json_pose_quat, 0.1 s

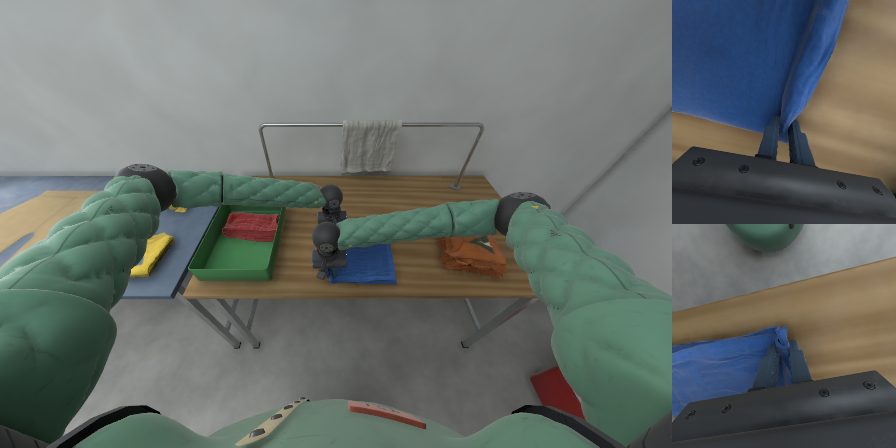R 573 17 17, 1 -5 -100, -1 100 -5, 16. L 754 10 17, 0 -4 -100, -1 100 -4, 15. Base. Head 0 46. Camera 144 0 730, 69 0 -73, 0 -100 0
{"right": {"position": [0.573, 0.017, 0.017], "rotation": [0.003, -0.005, 1.000, -0.023], "gripper": 0.016}, "left": {"position": [0.754, 0.010, 0.017], "rotation": [0.000, 0.004, -1.000, 0.022], "gripper": 0.015}, "base": [0.000, 0.000, 0.000], "head": [0.000, 0.803]}

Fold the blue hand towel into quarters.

{"right": {"position": [0.573, 0.017, 0.014], "rotation": [0.002, -0.005, 1.000, -0.020], "gripper": 0.010}, "left": {"position": [0.754, 0.010, 0.013], "rotation": [-0.001, 0.004, -1.000, 0.019], "gripper": 0.009}}
